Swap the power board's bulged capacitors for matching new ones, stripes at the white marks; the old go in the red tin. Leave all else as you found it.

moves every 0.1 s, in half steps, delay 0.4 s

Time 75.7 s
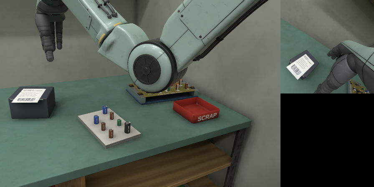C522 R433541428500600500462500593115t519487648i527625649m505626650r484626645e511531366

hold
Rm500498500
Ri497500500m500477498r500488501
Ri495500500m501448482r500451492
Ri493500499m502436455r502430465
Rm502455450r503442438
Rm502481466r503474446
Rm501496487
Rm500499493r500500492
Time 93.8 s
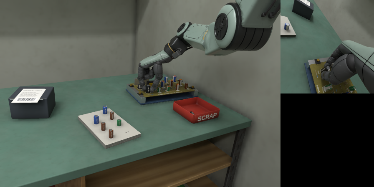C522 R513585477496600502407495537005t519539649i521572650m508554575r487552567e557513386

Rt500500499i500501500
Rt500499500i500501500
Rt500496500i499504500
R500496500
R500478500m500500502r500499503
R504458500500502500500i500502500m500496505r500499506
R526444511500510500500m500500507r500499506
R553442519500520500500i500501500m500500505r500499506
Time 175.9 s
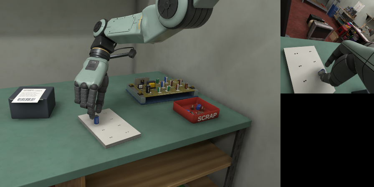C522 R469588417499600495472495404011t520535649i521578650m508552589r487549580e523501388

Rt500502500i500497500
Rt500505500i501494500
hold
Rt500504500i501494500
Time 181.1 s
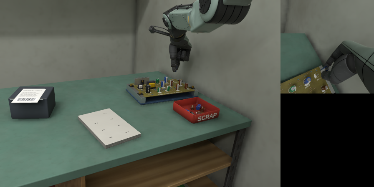C522 R545573515502600504550496586002t520541648i522570650m508554576r486552568e550500402

R504546502
R503536499
R500522500
R500514500
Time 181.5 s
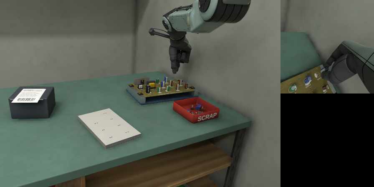C522 R545577515502600504550496586002t520541648i522570650m508554576r486552568e550498404

R500510500
R501508498
hold
hold
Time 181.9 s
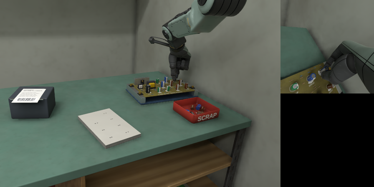C522 R546584515502600504550496586002t520541648i522570650m508554576r486552568e550495407

R500502500t501506498i501494498
Rt500500501i500499500
Rt500499500i500501500
hold
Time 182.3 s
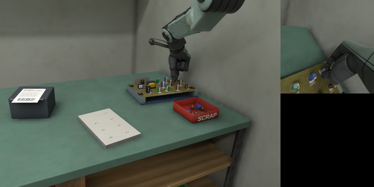C522 R546585515502600504550496586002t520541648i522570650m508554576r486552568e549495408

Rt500500499i500501499
Rt500499500i500501500
Rt500495500i499505500m500500501r500500501
R500496500t501494500i499507500m500501504r500498505
R500478500t500496500i499505500m500499508r500497508
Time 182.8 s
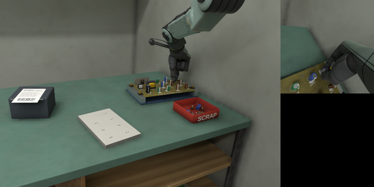C522 R546585515502600504550496586005t519539649i522571651m508554576r486552568e550495408

R500458500t500499500m500498509r500497508
R500448500t500501500r500499506
R501452498m500500503r500500504
R501472498t500501500m500500503
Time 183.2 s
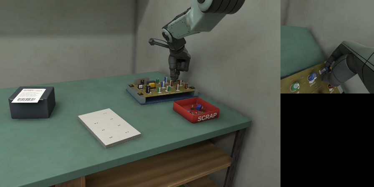C522 R546583515502600504550496586013t520533649i521578650m508554580r487549572e550496406

R500492500
Rm500500502
Rm500500502
R500496500t500498500i500501500
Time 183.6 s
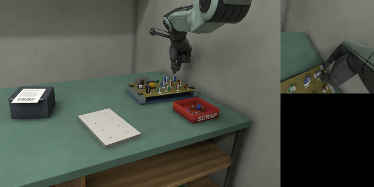C522 R546574515502600504550496586012t520534649i521578650m508553587r487548579e551500402

R501480498t500495500i499505500
R501464492500498500500t500492500i499508499
R507462477500492500500t500490500i499510499
R512468460500486500500t500489500i499511500
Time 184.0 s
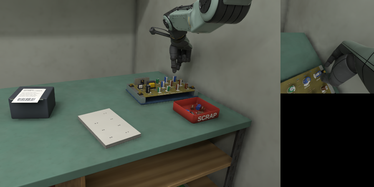C522 R546574515502600504550496586012t520534649i521578650m508552590r487548579e551500402

R515472452500482500500t500489500i500511500
R516474444500478500500t500489500i500510500
R518478434498476499500
R522480425498474499500
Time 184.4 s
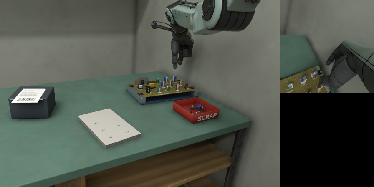C522 R547566511502600504545495589029t519523649i520590650m508552590r487548579e553507394

R523476417499470502500
R526474409497466501500
R527474407498466499500
R523476417498470499500
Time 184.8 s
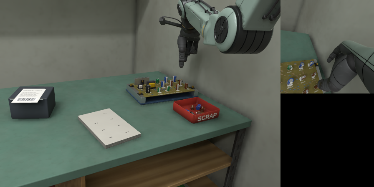C522 R551560496502600505528495596044t519513649i520599650m508552590r487548579e558517379

R518482434497476501500
R512488455497482501500
R506496479
hold
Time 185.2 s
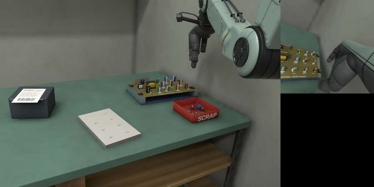C522 R556554477501600505504494600044t519512649i520599650m508552590r487548579e564523361

hold
hold
hold
hold
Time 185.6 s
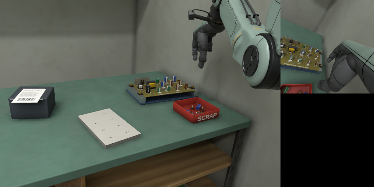C522 R558553471500600505496495600044t519512649i520599650m508552590r487548579e565525357

hold
hold
hold
hold
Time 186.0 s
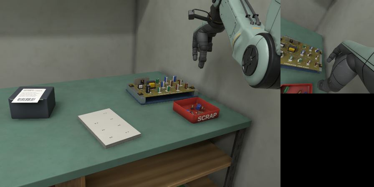C522 R558553471500600504496496600044t519512649i520599650m508552590r487548579e565524357

hold
hold
hold
hold
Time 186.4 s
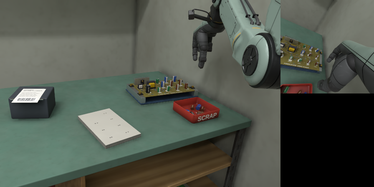C522 R558553471500600504496496600044t519512649i520599650m508552590r487548579e565524357

done
